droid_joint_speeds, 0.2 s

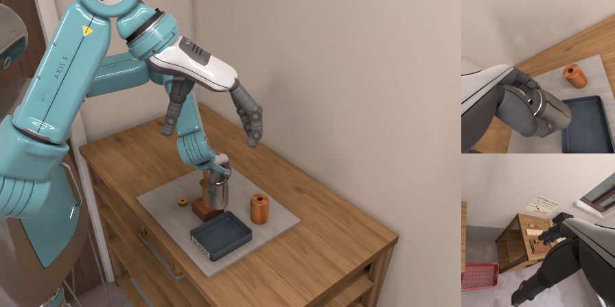R joints 125 16 -54 48 61 -111 25, 532 -196 674, 0 0 -100, 100 0 0, 96, tips 15 -12 123, 21 106 124, 4 106 125. L joints 104 30 -118 102 75 -98 148, 469 240 210, -1 0 -100, -23 -97 0, 50, tips 15 -13 124, 24 -77 125, 7 -77 125. Torso joints 426. Base. Camera 626 -704 1005, -10 81 -58, 99 12 -1

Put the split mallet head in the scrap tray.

[0.01, 0.00, 0.00, 0.01, 0.00, -0.01, 0.01, 0.00, 0.000, 0.000, 0.000, 0.000, 0.000, 0.000, 0.000, 0.000, 0.000, -0.52, -0.18, 0.02, -0.33, -0.34, 0.15, 0.10, 0.64, 0.000, 0.000, 0.000, 0.000, 0.000, 0.000, 0.000, 0.000, 0.000, -0.001, 0.000, 0.000, 0.00]
